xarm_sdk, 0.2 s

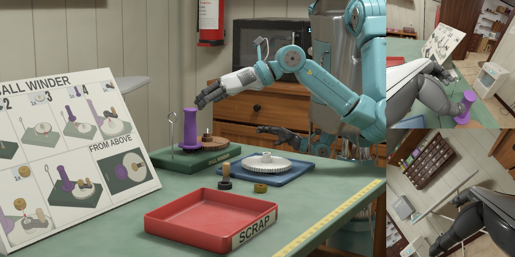R 220 -386 745, 89 46 5, 42 -86 29, 96, tips 15 -12 123, 21 106 124, 4 106 125. L 509 374 1022, 61 -52 -60, -65 -76 0, 56, tips 15 -11 124, 21 -82 125, 4 -82 125. Base. Camera 612 1784 1270, -4 -97 -22, -100 5 0
right.set_servo_cartesian([220.3, -386.1, 744.8, 79.6, -73.0, 127.1])
right.set_gripper_position(850)
right.move_thumb(15.0, -12.0, 123.1)
right.move_index(21.2, 105.6, 124.3)
right.move_middle(4.0, 106.3, 125.3)
left.set_servo_cartesian([508.8, 373.5, 1022.2, -179.9, -53.1, -40.7])
left.set_gripper_position(497)
left.move_thumb(14.7, -11.3, 124.2)
left.move_index(20.8, -82.5, 125.4)
left.move_middle(4.4, -82.3, 125.3)
base.move(0.0, 0.0, 0.0)

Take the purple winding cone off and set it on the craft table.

right.set_servo_cartesian([220.4, -386.0, 744.9, 79.6, -73.0, 127.2])
left.set_servo_cartesian([514.6, 369.2, 1015.1, -179.8, -53.1, -40.9])
left.move_thumb(14.7, -11.4, 124.2)
left.move_index(20.8, -82.4, 125.4)
base.move(-0.1, -0.1, 0.0)
